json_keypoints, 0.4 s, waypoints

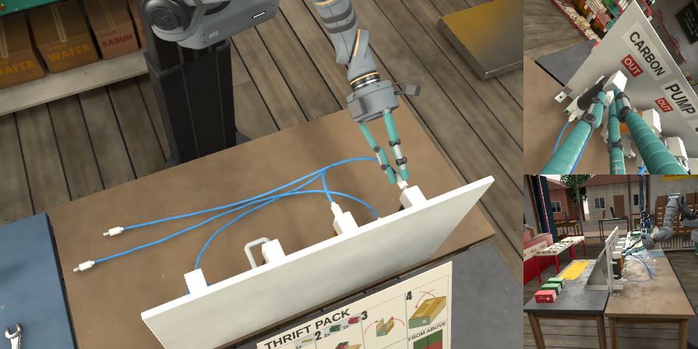R 695 128 288, 89 -16 -43, 42 -7 90, 21. Base. Camera 987 -415 1201, -42 28 -86, 53 85 1
{"arm": {"points": [587.8, 146.7, 339.5, 685.9, 129.5, 269.4, 703.2, 126.4, 306.5]}, "base": [0.0, 0.0, 0.000]}

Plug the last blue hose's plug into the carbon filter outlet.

{"arm": {"points": [591.1, 145.5, 327.0, 699.5, 126.7, 278.1, 706.0, 125.4, 297.0]}}
